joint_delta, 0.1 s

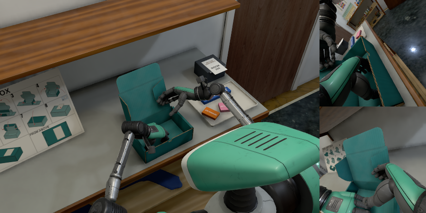R joints 45 29 -15 82 78 -61 25, 637 -142 139, -4 85 -53, 100 5 0, 71, tips 15 3 125, 21 90 126, 4 88 125, -12 88 122, -28 92 108. L joints 62 13 -53 74 67 -68 -47, 567 -54 18, 16 0 -99, -6 100 -1, 61, tips 15 -9 124, 21 -85 125, 4 -85 125, -13 -86 122, -28 -88 109. Torso joints 212. Base. Camera -205 362 1110, 62 -35 -70, -50 -87 -1

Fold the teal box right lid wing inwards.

R508496498485503499490502t500500500i500500500m500505501r499505500l500500500 L494493494477500507485502t501498500i502493501m500501500r500500500l500499500 T499 B500500500
